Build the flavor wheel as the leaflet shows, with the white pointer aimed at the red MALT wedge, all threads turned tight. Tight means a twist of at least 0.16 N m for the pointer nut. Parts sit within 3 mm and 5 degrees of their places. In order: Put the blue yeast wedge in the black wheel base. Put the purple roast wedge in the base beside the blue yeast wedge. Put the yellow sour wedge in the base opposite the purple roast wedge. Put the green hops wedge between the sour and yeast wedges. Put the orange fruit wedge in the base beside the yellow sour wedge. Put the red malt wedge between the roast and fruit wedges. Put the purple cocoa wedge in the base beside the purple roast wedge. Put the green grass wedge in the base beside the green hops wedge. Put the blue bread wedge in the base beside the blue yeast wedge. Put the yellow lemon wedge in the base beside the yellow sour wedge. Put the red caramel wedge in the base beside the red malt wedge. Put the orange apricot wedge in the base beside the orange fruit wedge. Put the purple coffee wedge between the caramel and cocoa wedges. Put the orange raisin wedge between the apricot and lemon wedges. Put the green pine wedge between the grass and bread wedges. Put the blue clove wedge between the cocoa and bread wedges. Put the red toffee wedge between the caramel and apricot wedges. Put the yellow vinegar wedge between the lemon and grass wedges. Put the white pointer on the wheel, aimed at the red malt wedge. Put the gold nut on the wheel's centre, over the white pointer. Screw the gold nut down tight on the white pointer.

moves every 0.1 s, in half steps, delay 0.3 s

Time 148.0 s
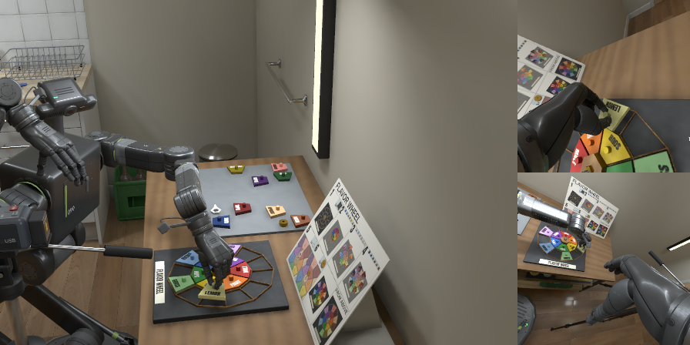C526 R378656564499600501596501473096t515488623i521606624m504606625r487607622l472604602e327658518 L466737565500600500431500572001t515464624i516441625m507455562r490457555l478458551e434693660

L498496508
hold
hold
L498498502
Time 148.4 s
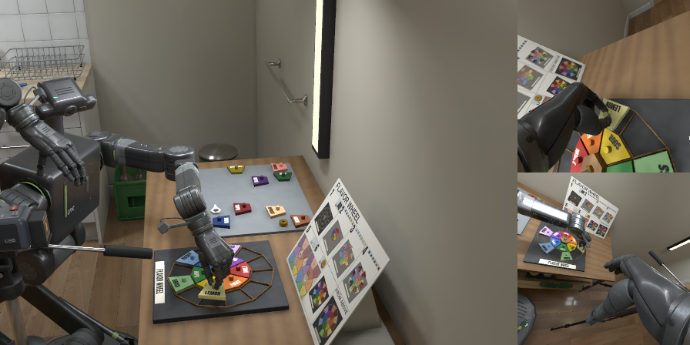C526 R378656564499600501596501473096t515488623i521606624m504606625r487607622l472604602e327658517 L466737565500600500431500572001t515464624i516441625m507455562r490457555l478458551e434693661

hold
hold
L496506502494498500500
L494518500488494500500
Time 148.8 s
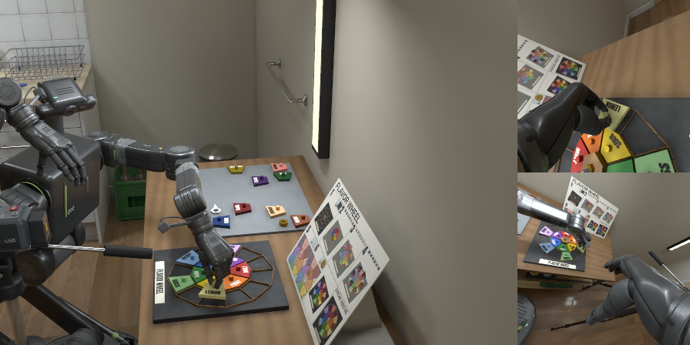C526 R378656564499600501596501473096t515488623i521606624m504606625r487607622l472604602e327658517 L466737565500600500431500572001t515464624i516441625m507455562r490457555l478458551e434693661

L494526502484494500500
L496526504486498502500
L498518510
L500508514500500500500t502491497i501509497
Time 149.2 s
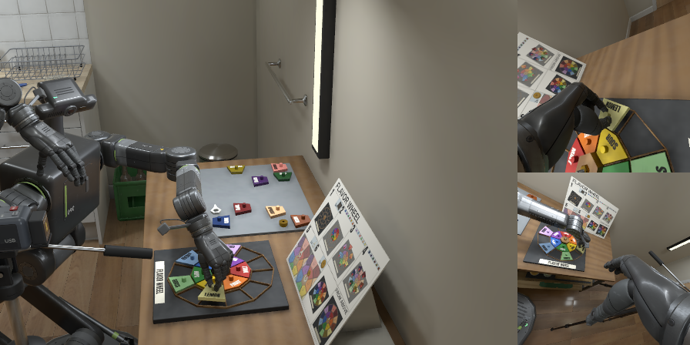C526 R378656564499600501596501473096t515488623i521606624m504606625r487607622l472604602e327658517 L466739565500600495429503571001t515464624i516441625m507455562r490457555l478458551e435694663

L500504508508500498500t501496499i501504499
L498506498518500498500t500501500i500499500
L496506494516500498500i500499500
Lt500502500i500499500
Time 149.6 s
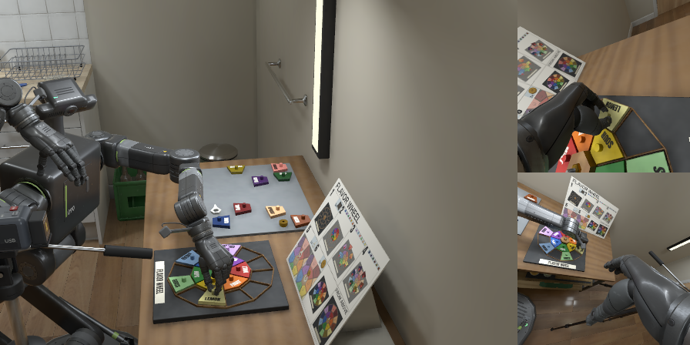C526 R378656564499600501596501473096t515488623i521606624m504606625r487607622l472604602e327658517 L466743566499600491429505570001t516464624i516441625m507455562r490457555l478458551e437698667

L500498504502500500500t500502500i500498500
Lt500502500i500497500
Li499497500
L498492500
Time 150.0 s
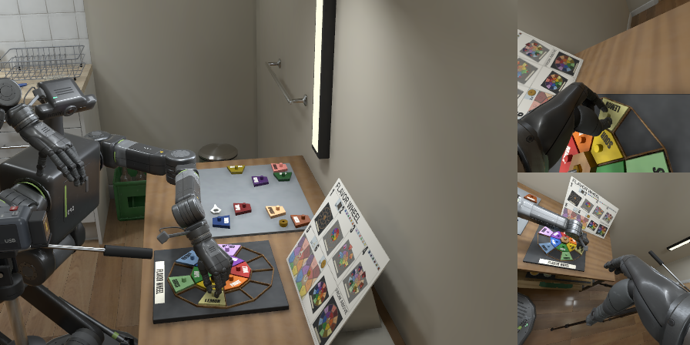C526 R378656564499600501596501473096t515488623i521606624m504606625r487607622l472604602e327658517 L466744566500600500429500570004t515466624i516439625m507455562r490457555l478458551e435696662

L498478500i499498500
L500460508500498500500t500505500i500495500m500500502r500501502l500501501e502474502
L505440526500494500500t500507500i500495500m500500504r500502504l500502504e508462518
L511436554500488500500t500506500m500501508r500503505l501503504e517462542
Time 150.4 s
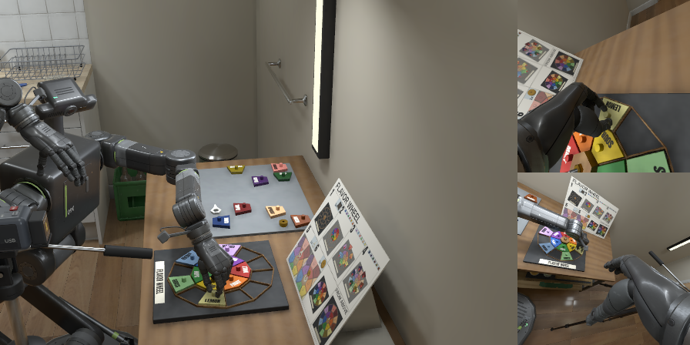C526 R378656564499600501596501473096t515488623i521606624m504606625r487607622l472604602e327658518 L466743566500600500429500571007t515468624i515436625m507455562r490457555l478458551e435696662

L520450590500478500500m500502508r500501506l501501505e526470573
L527470619500470500500m500501506e530480597
L531488639500466500500t500501500r500499503l500500503e528488613
L531494643500466502500m500499502r500500502e520494614
